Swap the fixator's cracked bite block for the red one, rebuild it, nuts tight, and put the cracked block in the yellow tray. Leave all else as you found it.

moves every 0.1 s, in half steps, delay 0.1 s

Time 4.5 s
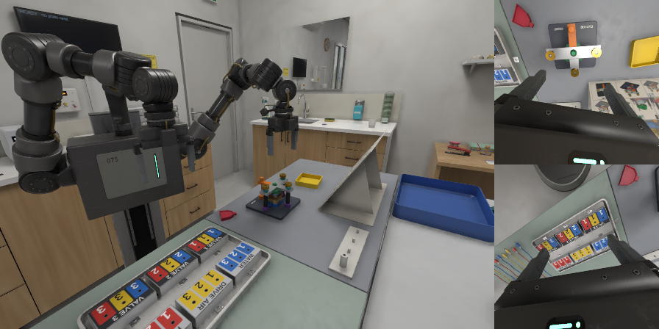C519 R449555378500600500580500559110e376481393 L532561445500600500581500559110e496490499

hold
R500498500 L500498500
R500492500e500492500 L500492500e500492500
R500484500e500482500 L500482500e500482500
R498474500e500474500 L498474500e500474500
R498468500e500466500 L498468500e502468500
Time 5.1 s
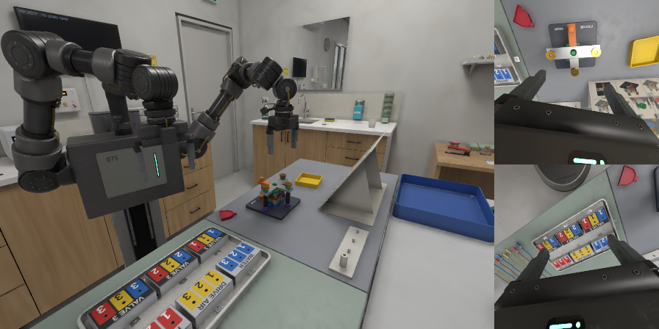C519 R449552378500600500580500559110e376478394 L532559445500600500581500559110e496486499

R498460500e500460500 L498460500e500460500
R500452500e500456500 L500452500e498454500
R500446500e500454502 L500446500e495452497
R500448500e500454502 L500448500e497452497
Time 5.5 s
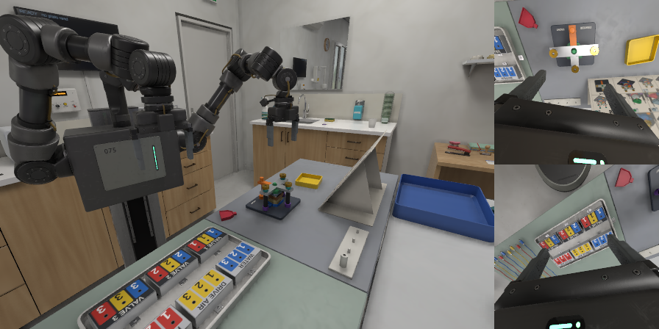C519 R449545378500600500580500559110e376472394 L532551445500600500581500559110e495480499

R498452500e500456502 L500452502e498454500
R500456500e500456500 L500456500e500456500
R500456500e500456500 L500456500e500456500
R500456500e500456500 L500456500e500456500
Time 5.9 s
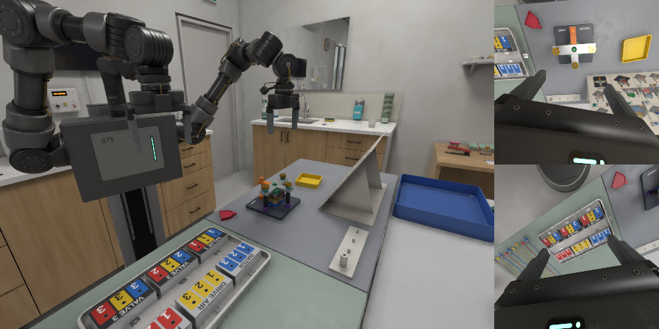C519 R449533378500600500580500559110e376460394 L532539445500600500581500559110e495468498

R498456500e500456500 L500456500e500456500
R498458500e500456500 L498458500e502458500
R500456500e500456500 L498456500e500456500
R500456500e500456500 L500456500e500456500
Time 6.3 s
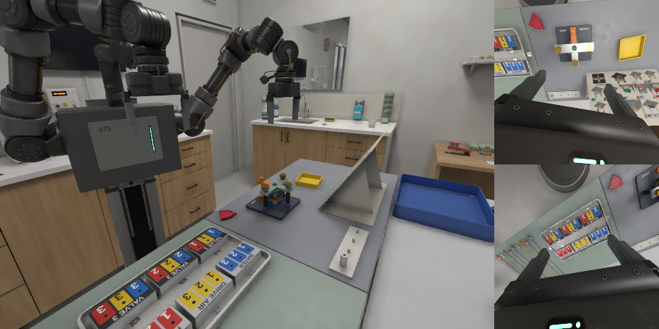C519 R449525378500600500580500559110e376453394 L532531445500600500581500559110e495461498

R500454500e500456500 L500454500e500456500
R500458500e500456500 L500458500e502458500
R500456500e500456500 L500456500e500456500
R500456500e500456500 L500456500e500456500
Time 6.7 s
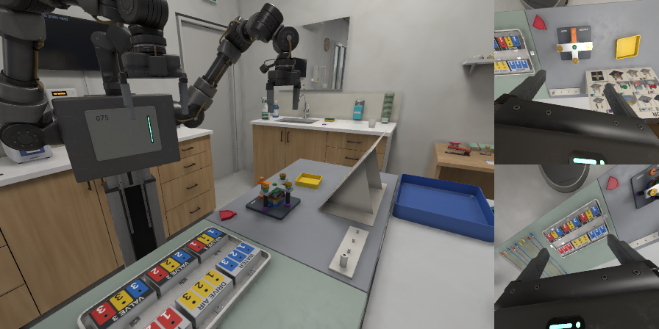C519 R449515378500600500580500559110e376442394 L532521445500600500581500559110e495449498

R500454500e500456500 L498454500e498456500
R498458500e500458498 L498458500e500458500
R498458500e500458500 L500456500e500458500
R500458500e500458500 L500458500e502458500
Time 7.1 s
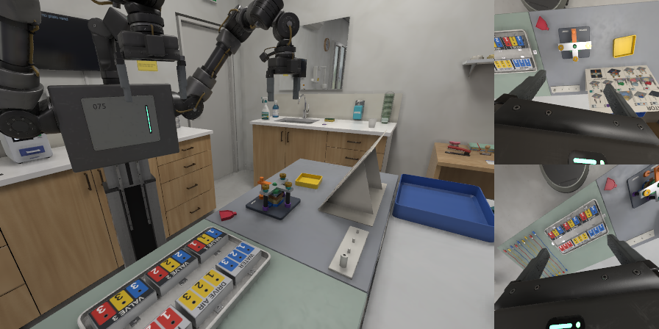C519 R449506378500600500580500559110e376433394 L532512445500600500581500559110e495440498

R500458500e500458500 L500458500e500458500
R500458500e500458500 L500458500e500458500
R498458500e500458500 L500458500e500458500
R498460500e500458500 L498460500e500458500
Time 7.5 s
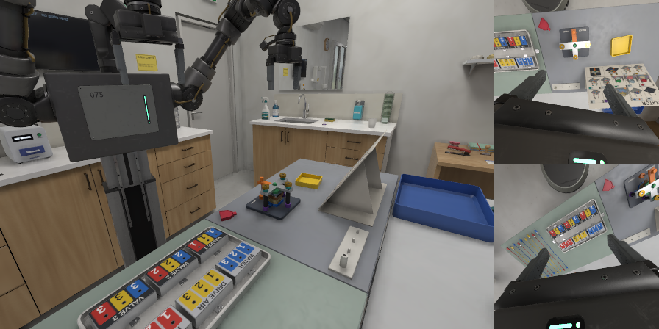C519 R449497377500600500580500559110e376424394 L532503445500600500581500559110e495432498

R500458500e500458500 L498458500e500458500
R500458500e500458500 L500458500e500458500
R500458500e500458500 L500458500e500458500
R500458500e500458500 L500458500e500458500
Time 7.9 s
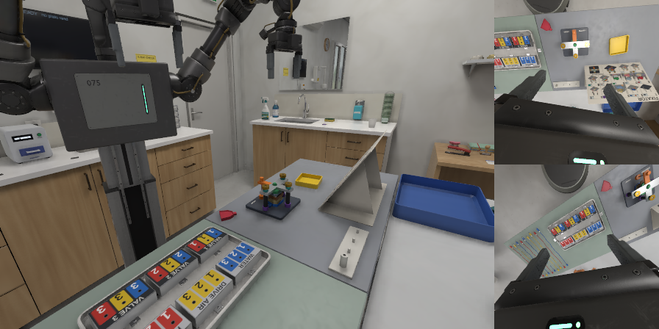C519 R449488377500600500580500559110e376415394 L532495445500600500581500559110e495423498

R500458500e500458498 L498458500e502458500
R498462502e500458498 L498462500e503460503
R498470500e501460496 L500470500e507464506
R498478500e501470496 L500478500e505474503
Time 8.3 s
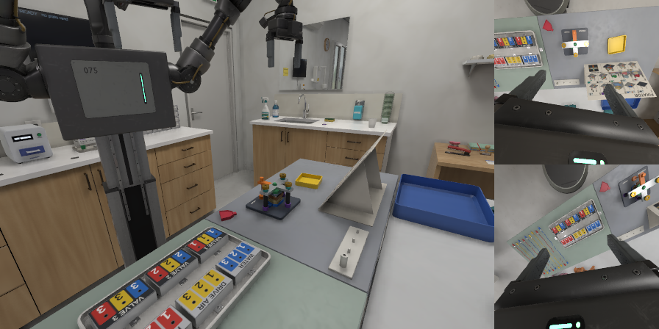C519 R449480378500600500580500559110e376406394 L532486445500600500581500559110e496414499

R500488500e500484498 L500486500e502486502
hold
hold
hold
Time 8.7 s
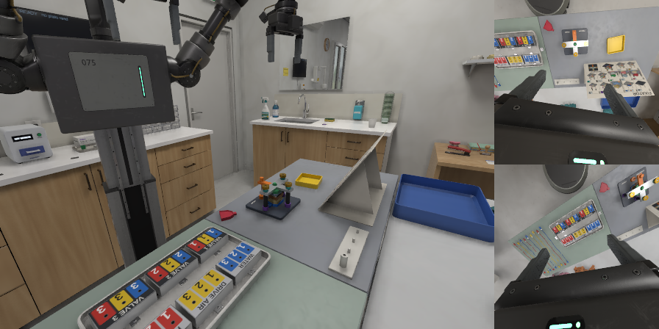C519 R449478378500600500580500559110e376404393 L532484445500600500581500559110e496413499

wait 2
L500498502
L502498509
L503498515498502500500
L505498522496502499500
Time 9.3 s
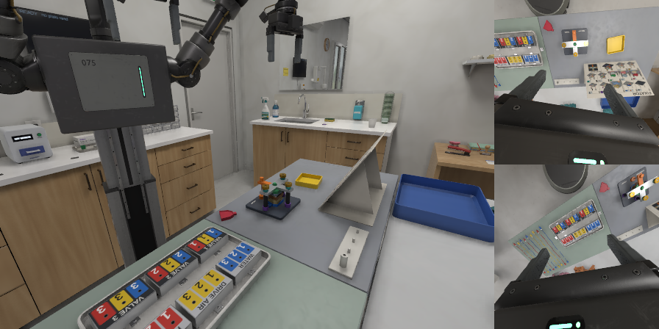C519 R449478378500600500580500559110e376404393 L532484446500600500581500559110e496413501

L508498528496504501500
L509498535494504501500
L510500539494506501500e494506544
L508502545494506501500e491506549
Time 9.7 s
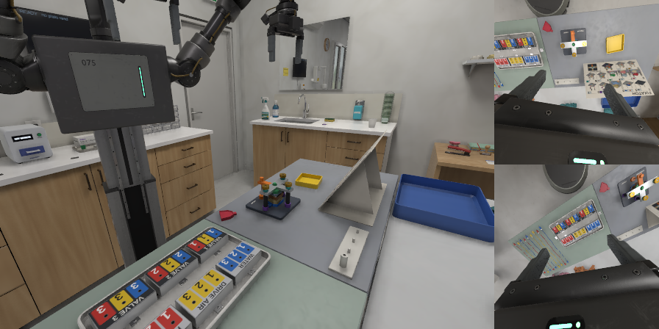C519 R449478378500600500580500559110e376404393 L534484453500600496582503557110e496414508

L508504549492508500500e494512556
L507508553489508502500e494520562
L506514557489510502500e496524565
L504520556487514501500e497530567
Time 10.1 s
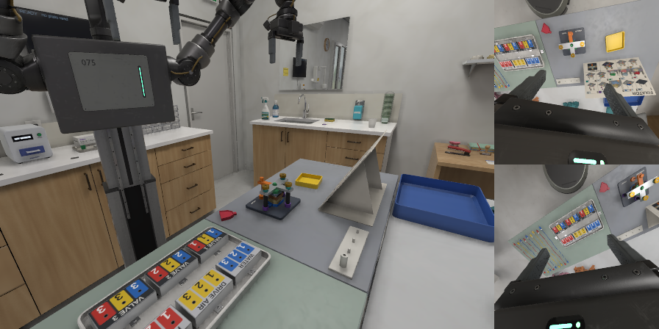C519 R449478377500600500580500559110e376404393 L535485461499599490585506552110e495417518

L502526554487516503500e497536569
L499532551485518503500e499542567
L494538546485520503500
L489544539483522502500
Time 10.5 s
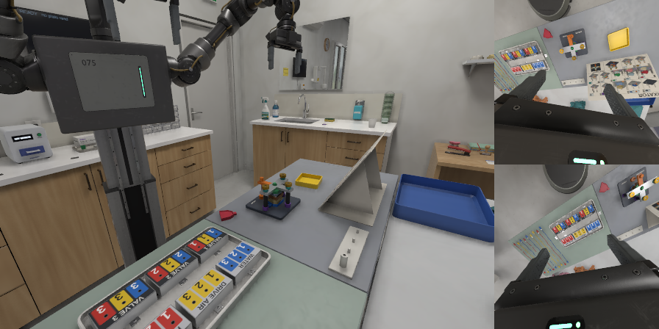C519 R449478378500600500580500559110e376404393 L536491474495598479591513540110e494427536

L487550532481526504500
L483556523479530503500
L477562509479532503500
L472564496477536501500
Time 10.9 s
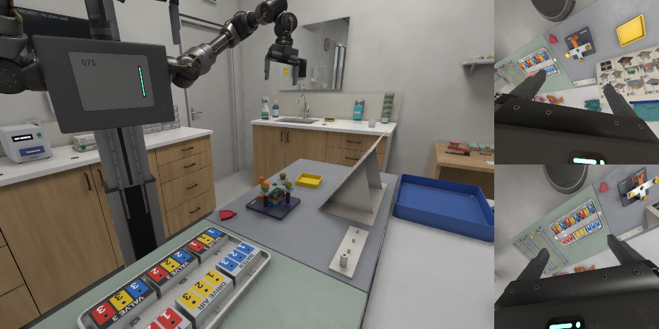C519 R449478378500600500580500559110e376404393 L533502480487593467596520519110e496442549

L469562483476540499500e519584535
L465560472474544498500e525590524
L460558458472548496500e530592511
L455554447471552493500e533588499
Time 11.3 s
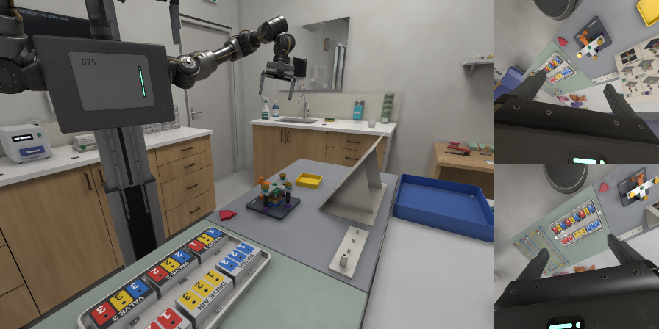C519 R449478378500600500580500559110e376404393 L526515476476586455597520485110e501461554

L450546438471554491500e538582488
L446540430470558489500e541574474
L445532426471560485500e545568465
L443526426467564480500e545562455
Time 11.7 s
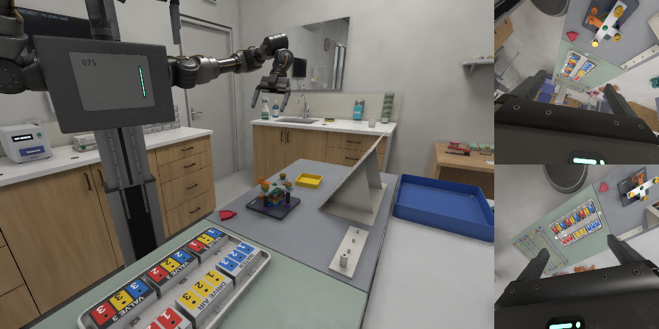C519 R449478378500600500580500559110e376404393 L515525463462578450583506445110e509477550

L445518426466570476500e547548445
L448514429464578469500
L453516436461582465500
Re500500500 L462512442459582462500e540512431
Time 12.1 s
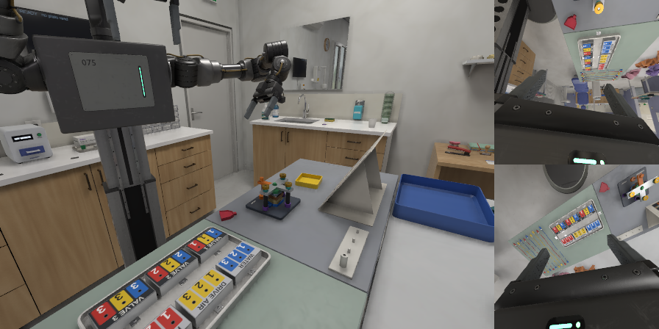C519 R449478378500600500580500559110e376404393 L504529448451575455542475413110e519486537

L472510453464580461500e535494434
L479506456463584457500e532480429
L484508464464582459500e527480434
L488506471468576462500e520478445
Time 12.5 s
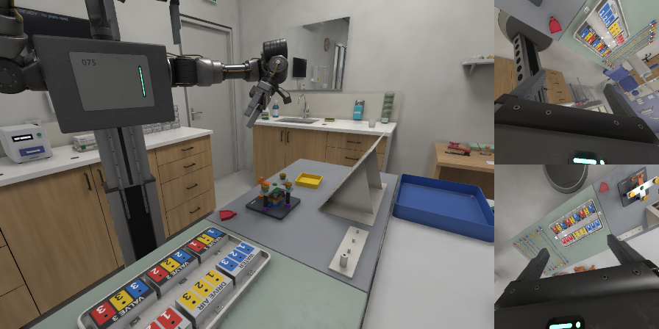C519 R449478378500600500580500559110e376404393 L499531438448578464479448417110e526483523

L493504476469574462500e514470446
L499502479473572463500e514466448
L502500482475572466500e511462451
L505498485479570467500e507458450
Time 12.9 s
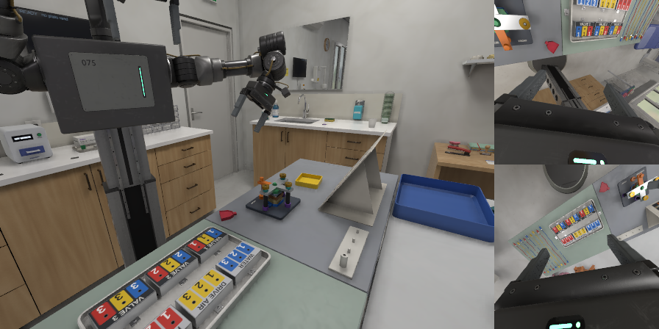C519 R449478378500600500580500559110e376404393 L498532433454585474429447454110e529477512

L508496490481568467500e502454455
L512494492483566467500e499452461
L515492495486564470500e498454465
L517490498490562471500e495450466
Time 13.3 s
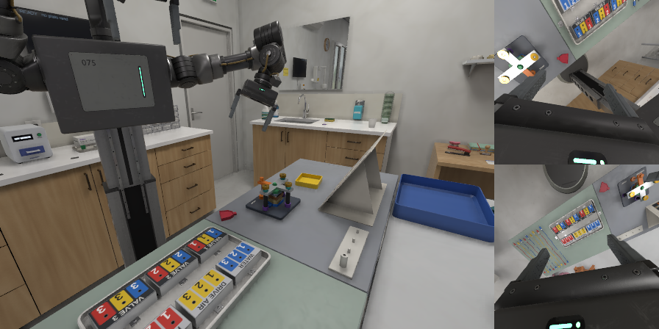C519 R449478377500600500580500559110e376404393 L500532431464592483407463502110e529467504

L520490500492558472500e492450472
L522488501494554474500e489450475
L522486503497552477500e489454477
L524484503499548479500e488456481
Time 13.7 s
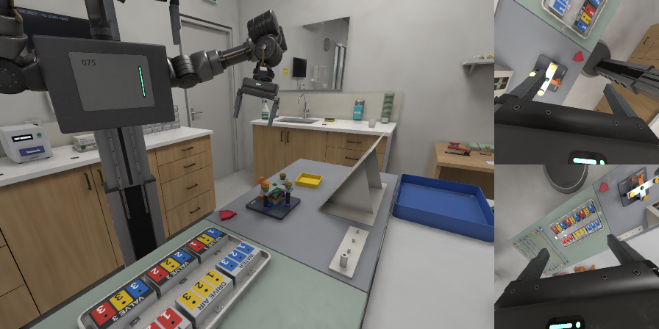C519 R449478378500600500580500559110e376404393 L504529431476597490411483542110e527457498

L523484505499544479500e485458484
L523484507500540482500e484458488
L521484509502536484500e486464489
L521484507503532484500e488468491
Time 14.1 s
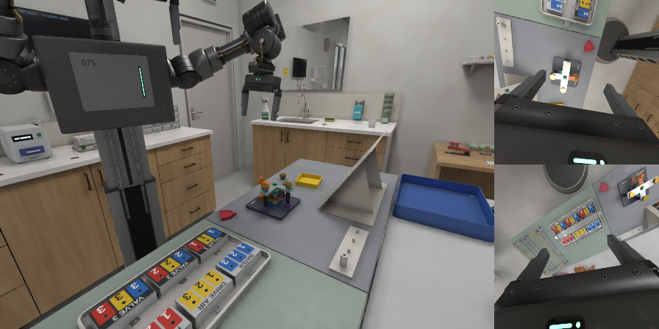C519 R449478378500600500580500559110e376404393 L509526432488599495427494568110e524448496

L519486506503528486500e488472491
L515486505503522488500e489474495
L513488505502518490500e491480496
L511490507504516493500e491482496
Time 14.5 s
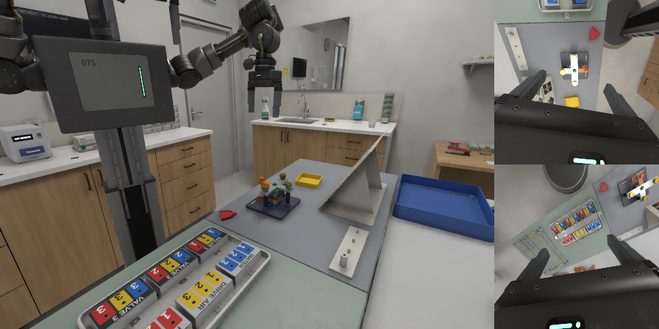C519 R449478378500600500580500559110e376404393 L513523433496600498439499579110e522444495

L509492504503512495500e492486498
L506494501501508496500e494490499
L502498500
hold
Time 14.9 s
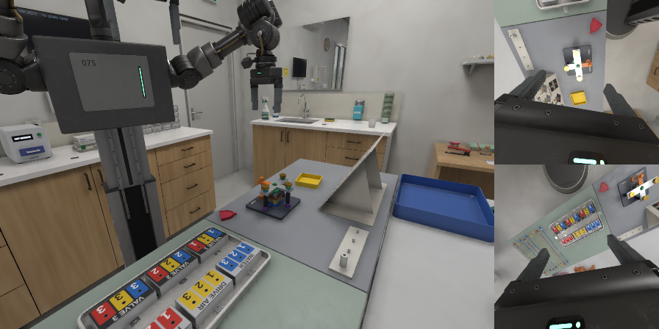C519 R449478378500600500580500559110e376404393 L515522434500600500447500585110e520441494

hold
R493514494 L500514500500504500460
R486530489 L500530500500510500460
R476548480 L498550500500514500460
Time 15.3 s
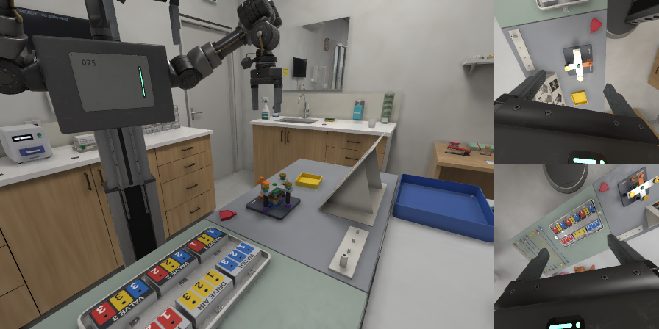C519 R448480377500600500580500559110e375404392 L515524434500600500449500586108e521443494

R465562472 L498564500500518500460
R453572463 L500580500500520500460
R446578459e479508440 L500588500500520500471
R442584456e481516430 L500594500500520500500
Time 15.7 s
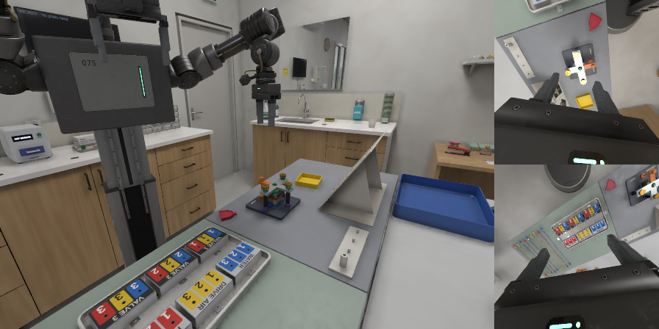C519 R440493371500600500581500559110e372405383 L515538434500600500461500592050e525451491

R442584456e483524422 L498596498500520500500e523562481
R442582456e481532418 L500598500500520500500e523570481
R444578457e480534418 L500598500500520500500e522578486
R444570457e476538423 L500592500500520500500e515570487
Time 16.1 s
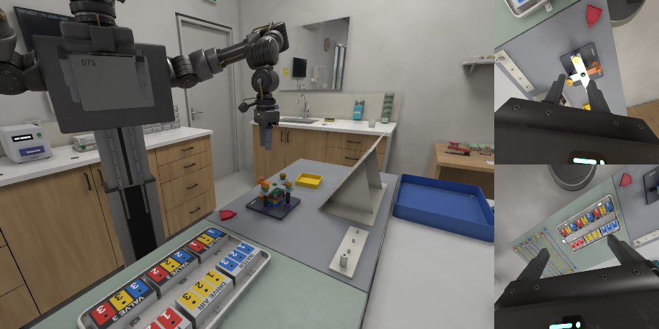C519 R428511362500600500580500559110e367411366 L515558434500600501474499597042e530465486

R444562457e473538428 L500586502498520500500e513568489
R451546462e471534438 L500572502498520500500e508560492
R459528470e472528451 L498560500498518500500e506548493
R471516481e478518469 L498544500500514500500
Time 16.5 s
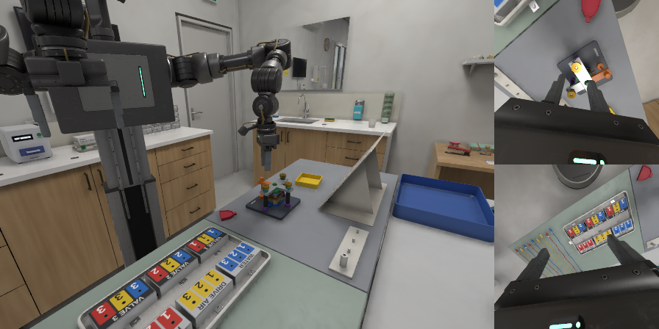C519 R418522353501600500580500559110e361418352 L515575434500600500489500599042e532478484

R482508488 L500530502500512500500
L500516500
L500508502
hold
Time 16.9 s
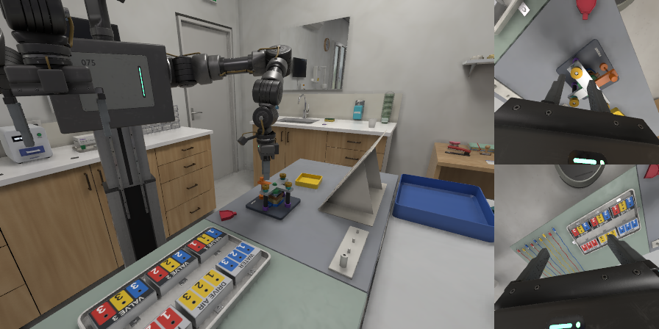C519 R414524351500600500580500559110e359419350 L515581434500600500496500600042e532480483

L500500500
hold
hold
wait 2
L500510500500518500500
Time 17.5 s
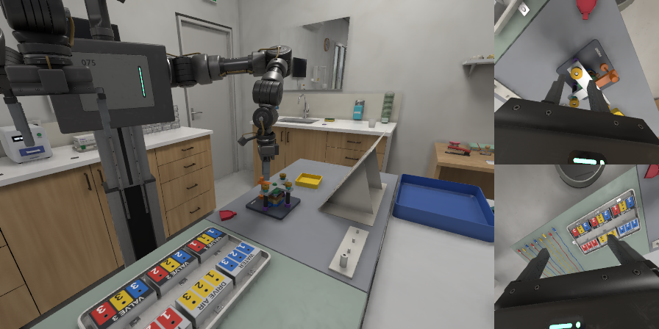C519 R414524351500600500581500559110e360419350 L515582434500600500495500600042e532480483

L500520498500532500500
L500530500500526500500
L500534500
L500534500500502500500
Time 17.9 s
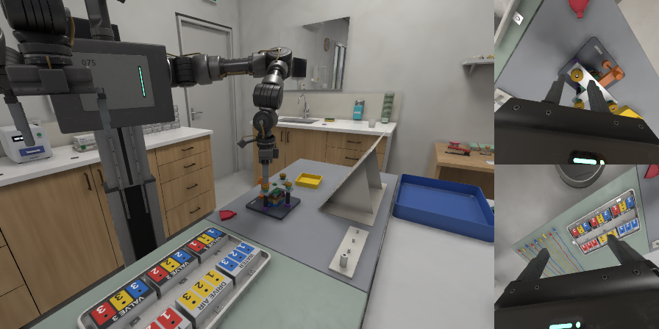C519 R414524351500600500581500559110e360419350 L515585434500600500511500599042e532482482

L500530500
L500524502
L498516500500500500460
L498510500500500500460
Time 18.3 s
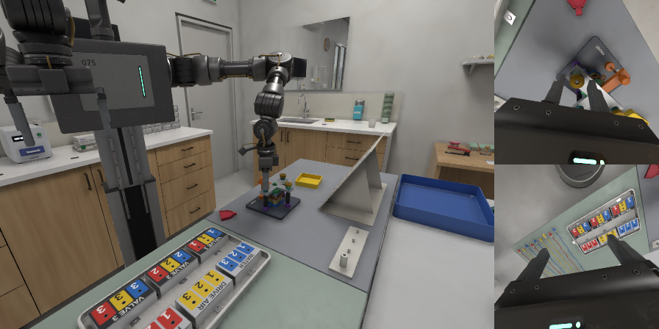C519 R414524351500600500580500559110e360419350 L515592434500600500511500599042e532487480

L500506500500500500460
L500502500500500500471
hold
hold
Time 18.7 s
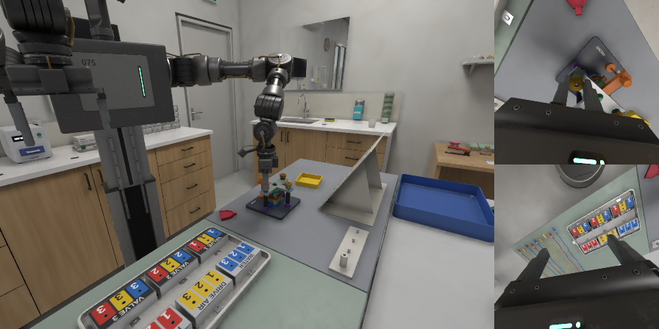C519 R414524351500600500580500559110e360419350 L515593434500600501512500599026e532487480

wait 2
L500500500500450500500
L500500500500400500500
L500500500500376500500e501508506
L500500498500378500500
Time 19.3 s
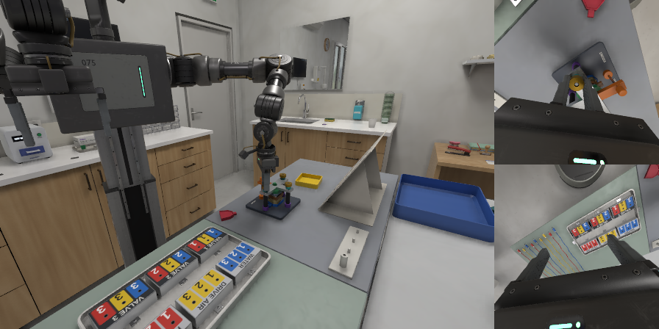C519 R414524351500600500581500559110e360419351 L515593434500600500467499595026e532489481

L500500498500376498500
L500500498500376498500
L500500498500376500500e501506506
L500500498500376500500
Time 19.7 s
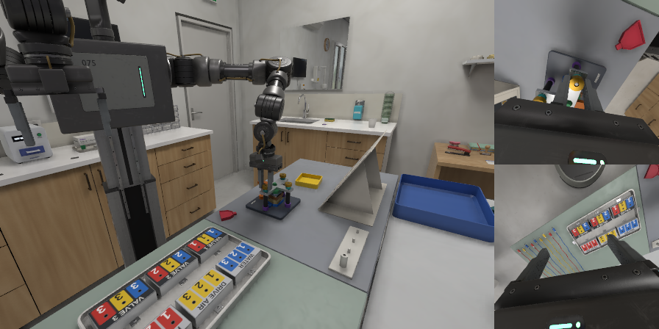C519 R414524351500600500580500559110e359419351 L515593434499600500406499534025e532491483

L500500498500378498500
L500500498500376498500
L500500498500376498500e501508506
L500500498500376498500
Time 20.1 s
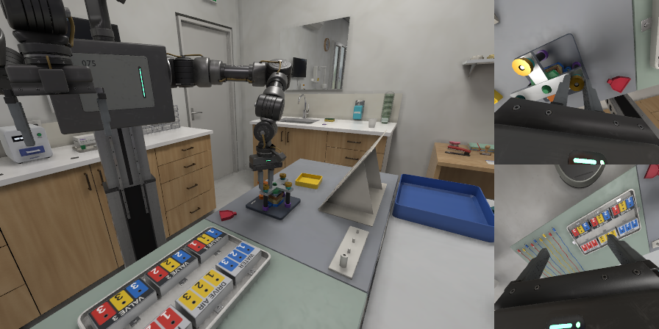C519 R414524351500600500580500559110e359419351 L515593434499600500414500448025e532493484

L500500498500376498500
L500500498500378500500e500506502
L500500498500376500500
L500500498500376500500
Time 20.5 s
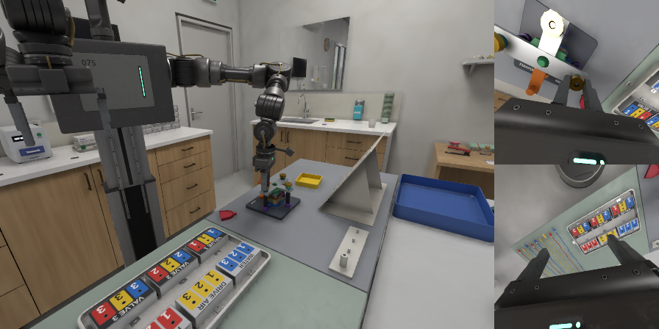C519 R414524351500600500580500559110e359419351 L515593434500600500486500401025e532494485

L500500498500376500500
L500500498500378500500e498506498
L500500498500376500500
L500500498500376500500
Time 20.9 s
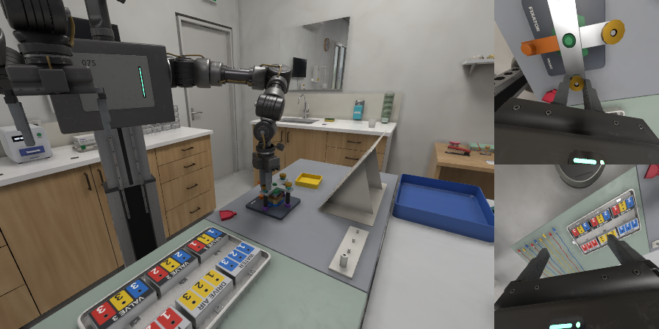C519 R414524351500600500581500559110e360419350 L515593434500600500568500426025e532496486

L500500498500376500500
L500500498500376500500e500506502
L500500498500376500500
L500500498500376500500
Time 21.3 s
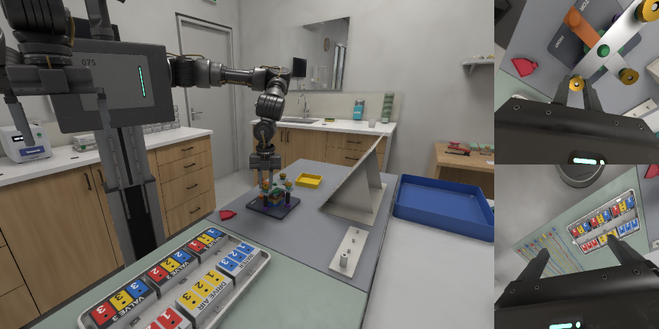C519 R414524351500600500581500559110e360419350 L515593434500600500600500506025e531498486

L500500498500376500500e500506502
L500500500500384500510
L500500500500424500509
hold
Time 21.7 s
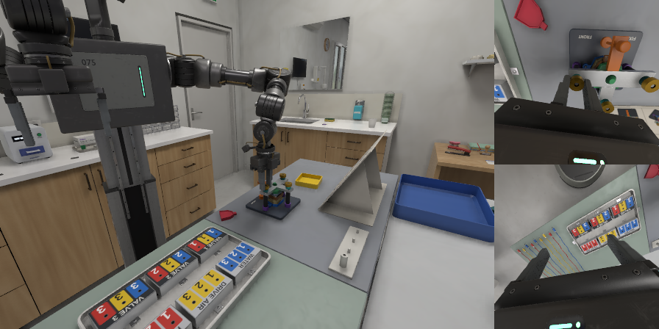C519 R414524351500600500581500559110e360419350 L515593434500600500562500579025e531500487

L500500500500496500500
L500500500500508500500
L498500500500550500500
L498500500500596500500e501490494
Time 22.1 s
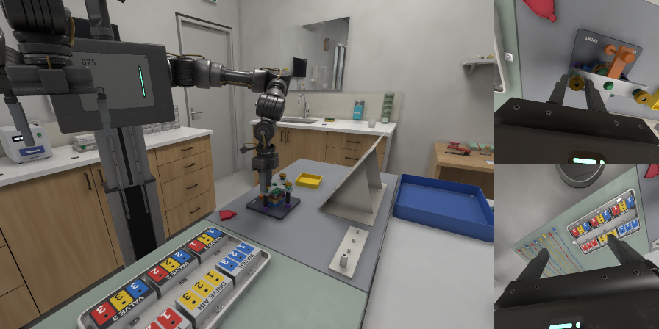C519 R414524351500600500581500559110e360419350 L515593434500600500562500578034e531500487

L500500500500618500500
L500500500500624500500
L500500500500624500500
L500500500500626500500e501490496
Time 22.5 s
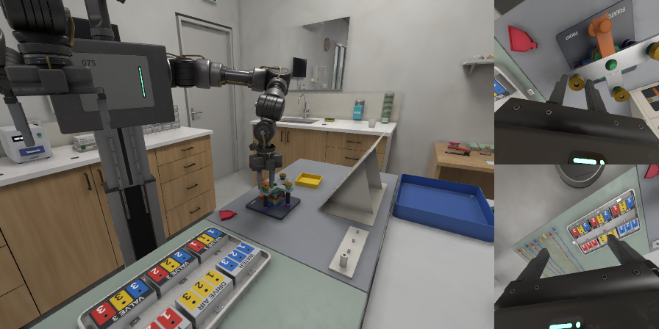C519 R414524351500600500581500559110e359419351 L515593434500600500600500506034e531498486

L500500500500626500500
L498500500500626500500
L498498500500626500500e501490496
L500498500500622500500
